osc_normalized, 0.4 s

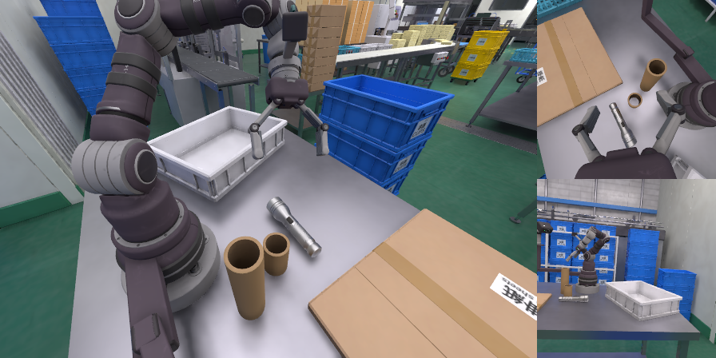R 203 -89 1047, -27 -58 -77, -95 28 13, 86. Camera 47 -268 1197, 42 65 -64, 84 -54 0

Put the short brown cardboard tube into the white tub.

[-0.015, 0.025, -0.308, -0.047, -0.079, -0.415, -0.87]
